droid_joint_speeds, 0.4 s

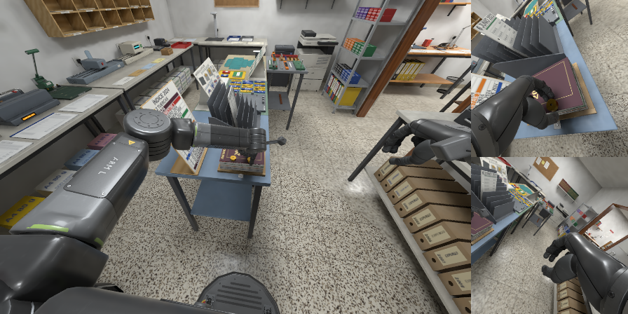R joints 127 89 -101 139 -115 71 -125, 388 -323 341, 34 -1 -94, 94 -2 34, 14, tips 15 32 124, 23 61 125, 6 62 126, -10 40 66, -22 39 59. L joints 89 9 -110 74 55 -69 95, 580 15 79, 0 0 -100, -96 -27 0, 33, tips 15 -23 124, 24 -71 125, 6 -71 125, -10 -40 66, -21 -39 60. Torso joints 376. Base. Head 8 45. Camera 73 9 601, 70 10 -71, 14 -99 0

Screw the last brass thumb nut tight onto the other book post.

[0.00, 0.00, 0.00, 0.00, 0.00, 0.00, 0.00, 0.85, 0.000, 0.000, 0.000, 0.000, 0.000, 0.000, 0.000, 0.000, 0.000, 0.000, 0.000, 0.000, 0.000, 0.000, 0.000, 0.00, 0.00, 0.00, -0.01, 0.00, 0.00, 0.00, 0.76, 0.000, -0.013, 0.000, 0.000, 0.010, 0.000, 0.000, 0.013, -0.001, 0.000, 0.000, 0.000, 0.000, 0.000, 0.000, 0.000, 0.000, 0.000, 0.000, 0.00, 0.00]
